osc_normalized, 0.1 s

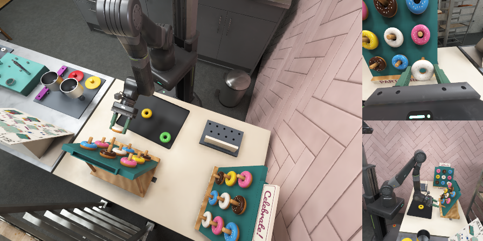R 540 125 120, 90 26 -36, 27 -96 -1, 57. Base. Camera 597 552 888, -32 -26 -91, -60 80 -1

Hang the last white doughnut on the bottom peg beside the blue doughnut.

[0.030, 0.006, -0.009, 0.000, 0.000, 0.000, 0.03, 0.000, 0.000, 0.000]
